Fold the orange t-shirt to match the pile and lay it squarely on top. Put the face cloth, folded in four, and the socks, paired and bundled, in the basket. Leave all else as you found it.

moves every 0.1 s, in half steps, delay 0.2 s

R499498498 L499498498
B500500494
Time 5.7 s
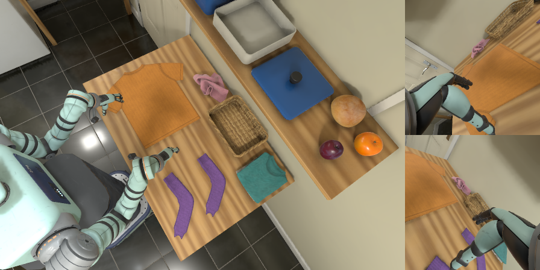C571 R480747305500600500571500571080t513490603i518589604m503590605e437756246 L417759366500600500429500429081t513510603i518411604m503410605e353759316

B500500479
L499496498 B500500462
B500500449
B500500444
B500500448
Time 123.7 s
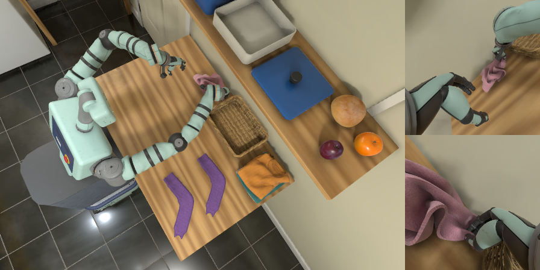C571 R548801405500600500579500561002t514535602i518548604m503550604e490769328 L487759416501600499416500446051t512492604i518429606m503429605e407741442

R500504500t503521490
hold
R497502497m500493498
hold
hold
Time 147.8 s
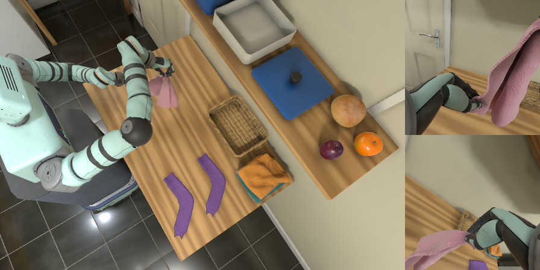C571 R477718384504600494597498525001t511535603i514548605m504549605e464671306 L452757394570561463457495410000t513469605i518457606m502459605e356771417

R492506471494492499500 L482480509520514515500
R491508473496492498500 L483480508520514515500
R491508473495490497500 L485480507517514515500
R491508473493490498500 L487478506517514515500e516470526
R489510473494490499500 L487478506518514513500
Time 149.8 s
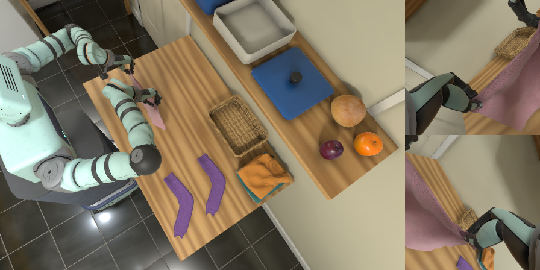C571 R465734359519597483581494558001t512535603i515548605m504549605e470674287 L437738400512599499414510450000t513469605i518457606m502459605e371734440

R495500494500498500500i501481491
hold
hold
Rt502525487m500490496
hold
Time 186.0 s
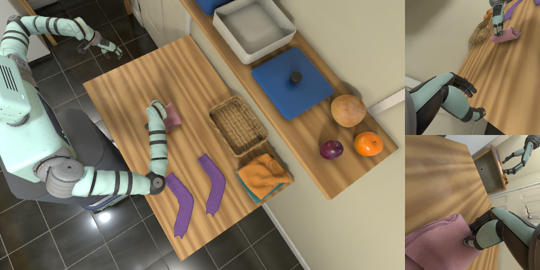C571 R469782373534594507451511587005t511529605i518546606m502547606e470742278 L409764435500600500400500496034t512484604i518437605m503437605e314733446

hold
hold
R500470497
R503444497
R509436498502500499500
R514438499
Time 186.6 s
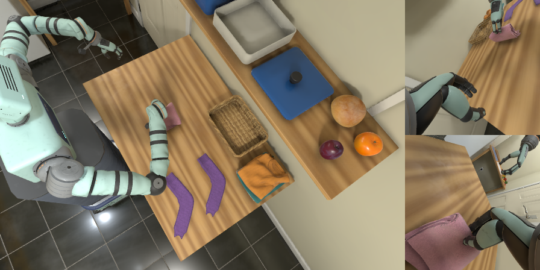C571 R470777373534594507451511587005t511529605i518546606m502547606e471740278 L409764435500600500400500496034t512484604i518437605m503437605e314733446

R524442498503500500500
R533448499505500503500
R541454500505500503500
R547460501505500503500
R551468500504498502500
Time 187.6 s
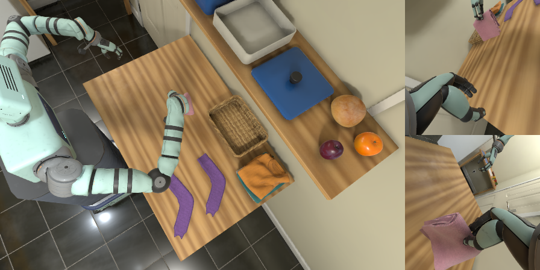C571 R492756374530594513450504586005t511529605i518546606m502547606e475727279 L409764435500600500400500496034t512484604i518437605m503437605e314733446

R557492495
R555494495
R533496496
hold
hold
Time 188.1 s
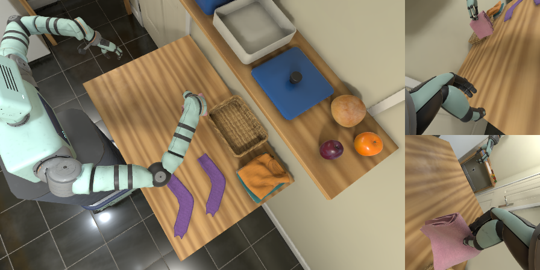C571 R507755373530595513450504586005t511529605i518546606m502547606e476725285 L409764435500600500400500496034t512484604i518437605m503437605e314733446

hold
R497496497
B500497500
B502486500
B503471500
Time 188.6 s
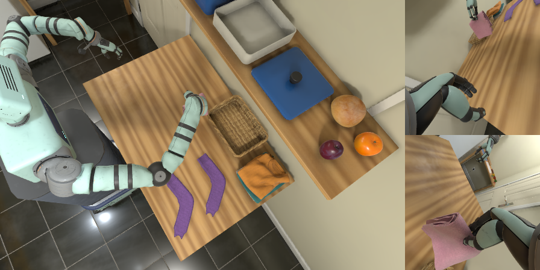C571 R508754373531594513450504587005t511529605i518546606m502547606e476725285 L409764435500600499400500496034t512484604i518437605m503437605e314733446

B504458501
B506450501
B506448500
B505452500
B504462500
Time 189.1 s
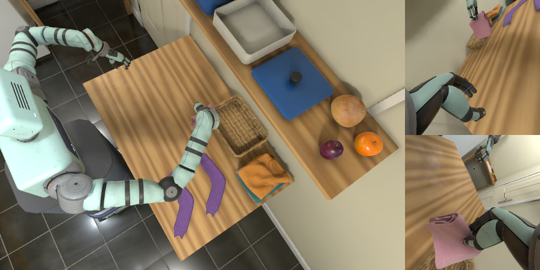C571 R523755354530594513450504587005t511529605i518546606m502547606e490725267 L424763416500600500400500496034t512484604i518437605m503437605e328733428

B503476500
hold
hold
hold
hold
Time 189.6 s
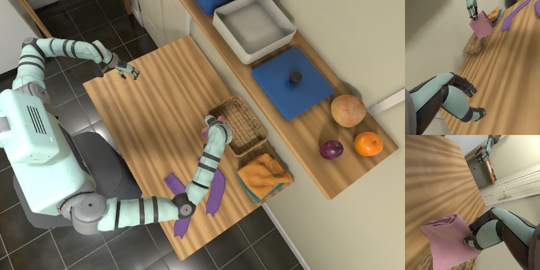C571 R530755346530594513450504586005t511529605i518546606m502547606e498724259 L431763407500600500400500496034t512484604i518437605m503437605e335733419

hold
hold
hold
hold
hold
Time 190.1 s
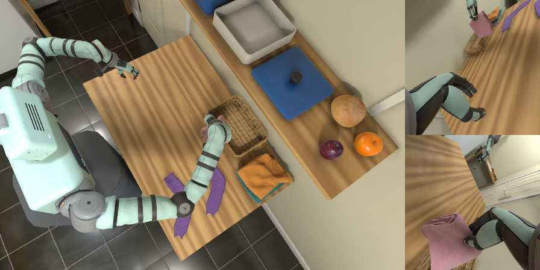C571 R530755346530594513450504587005t511529605i518546606m502547606e497725258 L430763408500600500400500496034t512484604i518437605m503437605e335733419

hold
hold
hold
hold
hold
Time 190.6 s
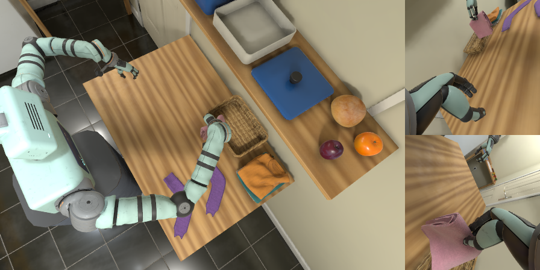C571 R529755347531594513450504587005t511529605i518546606m502547606e497725258 L430764408500600500400500496034t512484604i518437605m503437605e335733419

hold
hold
hold
hold
hold
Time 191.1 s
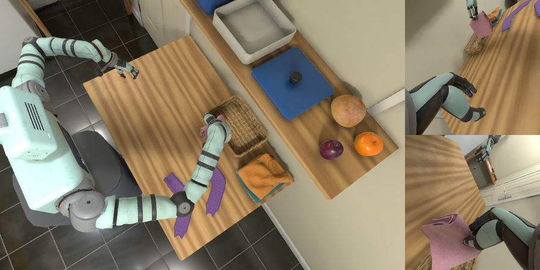C571 R529754347531594513450504587005t511529605i518546606m502547606e497725258 L430764408500600500400500496034t512484604i518437605m503437605e335733419

hold
hold
hold
hold
hold
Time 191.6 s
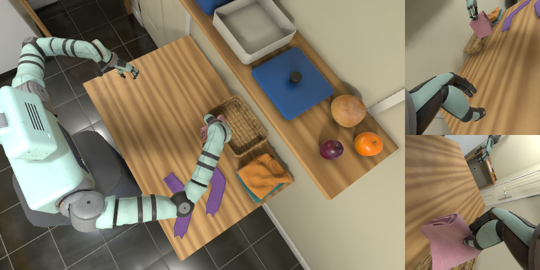C571 R529755347531594513450504587005t511529605i518546606m502547606e497725258 L430764408500600500400500496034t512484604i518437605m503437605e335733419

hold
hold
hold
hold
hold
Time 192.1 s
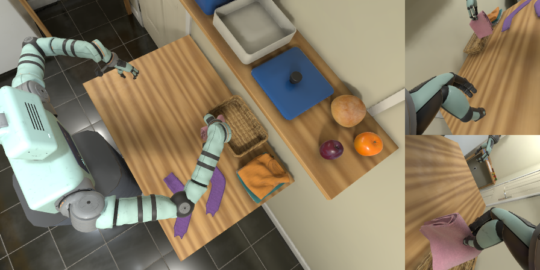C571 R529755347531594513450504587005t511529605i518546606m502547606e497725258 L430764408500600500400500496034t512484604i518437605m503437605e335733419

hold
hold
hold
L499496498
hold
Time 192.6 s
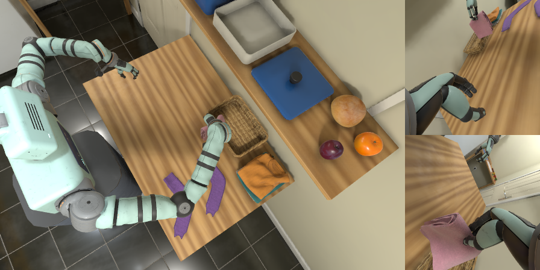C571 R529755347531594513450504587005t511529605i518546606m502547606e497725258 L430764408500600500400500496034t512484604i518437605m503437605e335733419

R497494497e504506502 Le504504505
Re507510502 L497496497e505504506
Re510512502 Le505504509
Re510510502 L500492500e505504509
Re510514502 Le506506511
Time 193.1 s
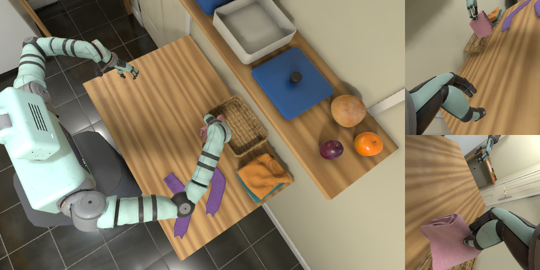C571 R529754347530594513450504587005t511529605i518546606m502547606e498726258 L430764408500600500400500496034t512484604i518437605m503437605e335733420

Re513516503 Le506506511
R497494497e515518503 Le506506511
Re515520503 Le507506512
Re517520505 Le506506511
R499494498e517520505 L497494497e506506511
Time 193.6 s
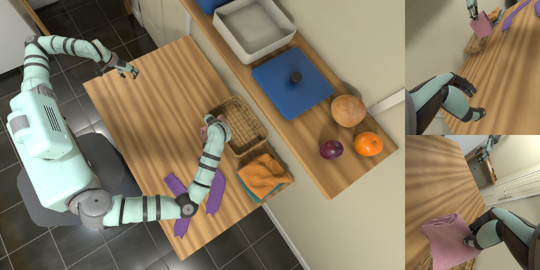C571 R529754347531594513450504587005t511529605i518546606m502547606e501730258 L430763408500600500400500496034t512484604i518437605m503437605e336734423

Re518522506 Le506506511
Re518524506 Le506508508
Re518524506 Le506510508
Re518524506 Le508512507
R497496497e518526509 Le509520505
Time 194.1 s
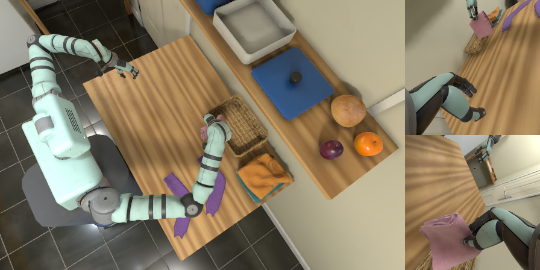C571 R529754347531594513450504587005t511529605i518546606m502547606e506736258 L430763408500600500400500496034t512484604i518437605m503437605e337736425

Re518524509 Le511524507
Re517524512 Le513528507
Re517526512 Le515530509
R499496498e517526512 Le518532509
Re516526513 L499498498e520534509
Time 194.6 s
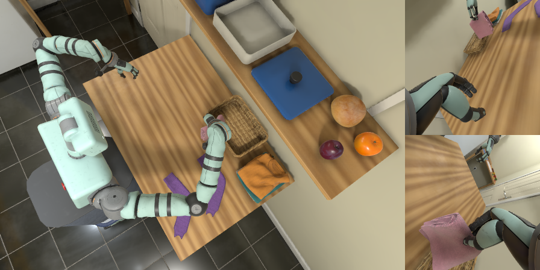C571 R529754347531594513450504587005t511529605i518546606m502547606e512744260 L430763408501600500400501496034t512484604i518437605m503437605e340744427

R499498498e514524514 L499498498e518528509
Re512520511 L497498497e515522506
Re510518510 Le515518506
R497498497e509516511 Le512516506
Re506514511 L499500498e511512504
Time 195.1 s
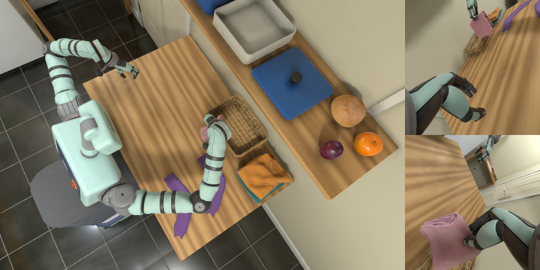C571 R529754347531594513450504587005t511529605i518546606m502547606e515748262 L430763408501600500400501496034t512484604i518437605m503437605e343751429

R499500498e505512509 Le508508504
Re505512509
hold
hold
hold
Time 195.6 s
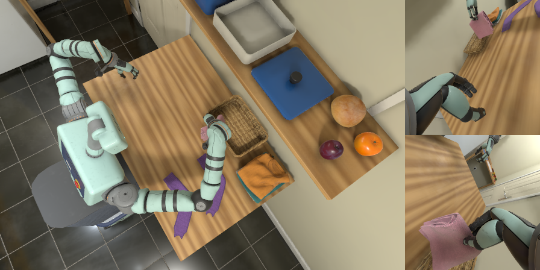C571 R529754347531594513450504587005t511529605i518546606m502547606e517751263 L430763408500600500400500496034t512484604i518437605m503437605e346755430

hold
hold
hold
hold
R526500500
R552502504
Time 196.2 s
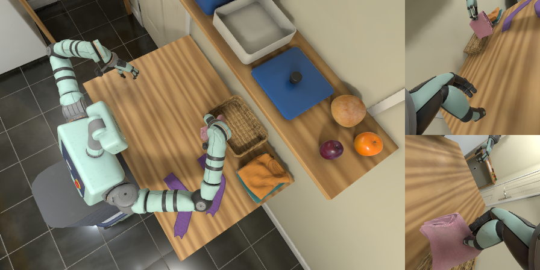C571 R529754347531594513450504587005t511529605i518546606m502547606e517751263 L430763408500600500400500496034t512484604i518437605m503437605e346755431

R562504507
R560504508
R559506509
R558508512
R557514513
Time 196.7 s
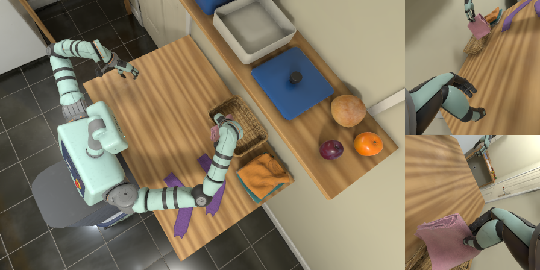C571 R542755348530595513450504586005t511529605i518546606m502547606e517752269 L430763408500600500400500496034t512484604i518437605m503437605e346755431

R557518513
R553522514
R545524515
R528516509
hold
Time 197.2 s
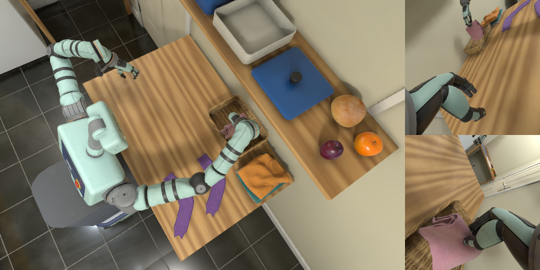C571 R558760353529595513450504586005t511529605i518546606m502547606e515750281 L430763408500600500400500496034t512484604i518437605m503437605e346755431

hold
hold
hold
hold
R496500495
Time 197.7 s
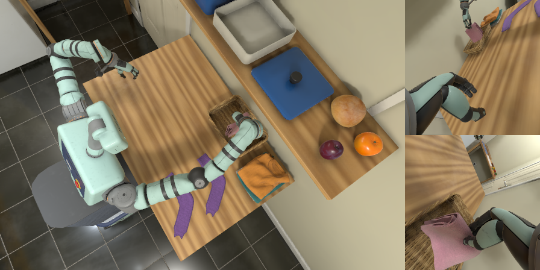C571 R562763354530594513450504586005t511529605i518546606m502547606e514750285 L430763408500600500400500496034t512484604i518437605m503437605e346755431

hold
hold
hold
hold
hold
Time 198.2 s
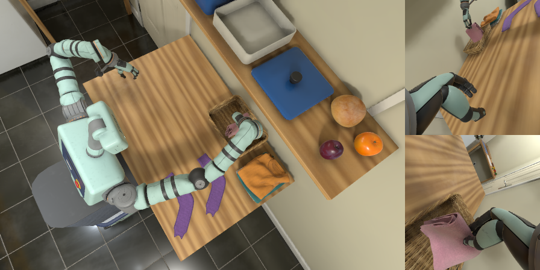C571 R562763354531594513450504587005t511529605i518546606m502547606e514750285 L430764408500600500400500496034t512484604i518437605m503437605e346755431

hold
hold
hold
hold
hold
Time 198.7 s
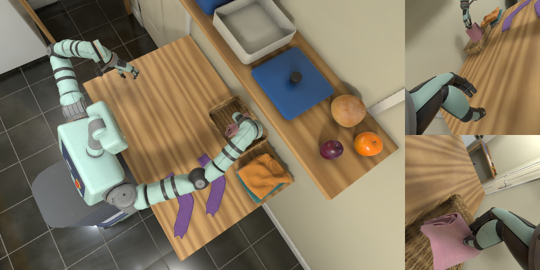C571 R562763354530594513450504587005t511529605i518546606m502547606e514750285 L430764408500600500400500496034t512484604i518437605m503437605e346755431

hold
hold
hold
hold
hold
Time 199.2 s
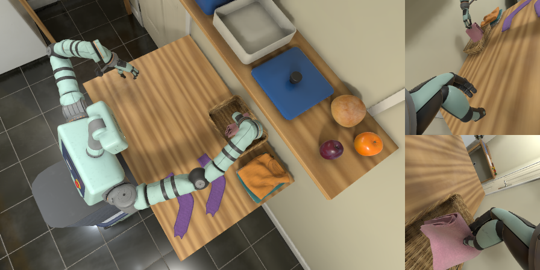C571 R562763354530594513450504587005t511529605i518546606m502547606e514750285 L430764408500600500400500496034t512484604i518437605m503437605e346755431

hold
hold
hold
hold
hold
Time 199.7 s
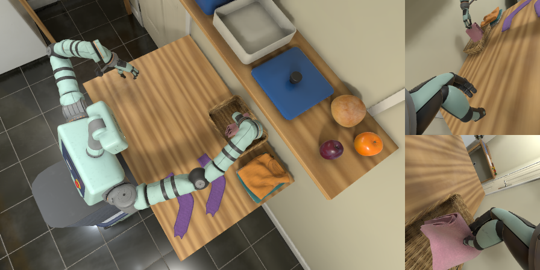C571 R562763354530594513450504587005t511529605i518546606m502547606e514750285 L430764408500600500400500496034t512484604i518437605m503437605e346755431

hold
hold
hold
hold
hold
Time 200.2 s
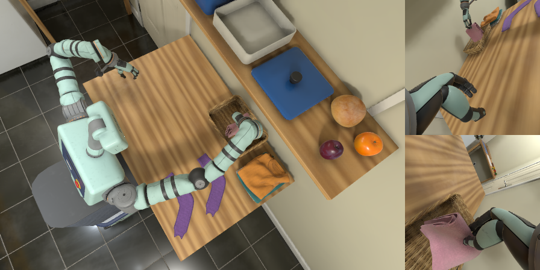C571 R562763354530594513450504587005t511529605i518546606m502547606e514750285 L430764408500600500400500496034t512484604i518437605m503437605e346755431

hold
R499500496
R507510492
R516520487
R520526487498500501500
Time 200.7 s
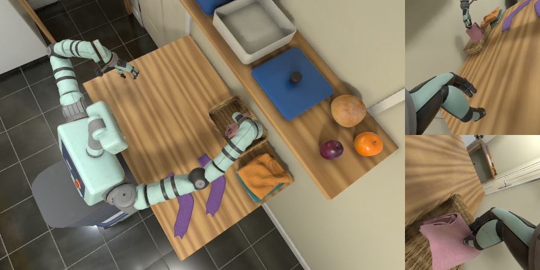C571 R562763354531594513450504587005t511529605i518546606m502547606e514750285 L430764408500600500400500496034t512484604i518437605m503437605e346755431

R517528489
R510530497
R504532505
R497530513
R493528516
